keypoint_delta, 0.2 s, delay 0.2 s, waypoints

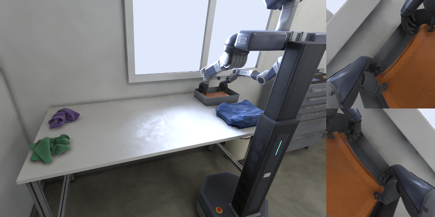R 616 637 1661, 4 100 -4, -61 6 79, 37, tips 15 21 124, 21 73 125, 4 73 126, -12 73 122, -28 75 109. L 423 634 1596, 0 100 -5, -1 -5 -100, 36, tips 15 -21 124, 21 -73 125, 4 -73 125, -12 -73 122, -28 -75 110. Base. Camera 1491, 2 46 89, 100 -4 0

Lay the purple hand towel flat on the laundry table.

R500468503501501496496501503t500500500i500500500m500500500l500500500 L499469503500500495500501504t500500500i500500500m500500500r500500500l500501500 B500500500
